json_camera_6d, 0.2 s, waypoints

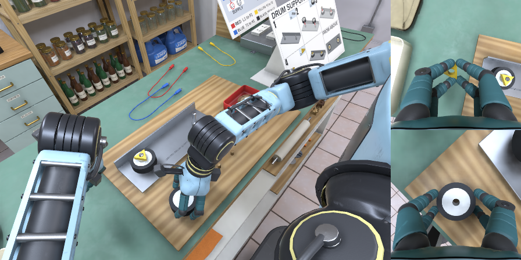R -27 170 579, -26 70 67, -12 -71 69, 62, tips 18 -39 131, 19 40 131, -19 41 131, -19 -42 131. L -248 110 507, -35 45 82, 51 -65 57, 1, tips 19 7 130, 19 -10 131, -19 -6 130, -19 7 130. Base. Camera 562, -8 -69 -72
{"right": {"position": [-0.027, 0.170, 0.579], "rotation": [-0.958, -0.099, -0.269, -0.122, -0.711, 0.692], "gripper": 0.062, "thumb": [0.018, -0.039, 0.131], "index": [0.019, 0.040, 0.131], "middle": [-0.019, 0.041, 0.131], "ring": [-0.019, -0.042, 0.131]}, "left": {"position": [-0.248, 0.110, 0.507], "rotation": [-0.788, -0.615, -0.001, 0.506, -0.649, 0.568], "gripper": 0.001, "thumb": [0.019, 0.007, 0.130], "index": [0.019, -0.010, 0.131], "middle": [-0.019, -0.006, 0.130], "ring": [-0.019, 0.007, 0.130]}, "base": [0.000, 0.000, 0.000]}

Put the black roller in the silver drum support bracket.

{"right": {"position": [-0.027, 0.170, 0.580], "rotation": [-0.958, -0.098, -0.270, -0.122, -0.713, 0.691], "gripper": 0.055, "thumb": [0.018, -0.034, 0.131], "index": [0.019, 0.033, 0.131], "middle": [-0.019, 0.032, 0.131], "ring": [-0.019, -0.034, 0.131]}, "left": {"position": [-0.248, 0.110, 0.507], "rotation": [-0.788, -0.615, 0.000, 0.506, -0.649, 0.568], "gripper": 0.000, "thumb": [0.019, -0.002, 0.126], "index": [0.019, 0.010, 0.120], "middle": [-0.019, 0.006, 0.124], "ring": [-0.018, -0.010, 0.121]}, "base": [0.000, 0.000, 0.000]}
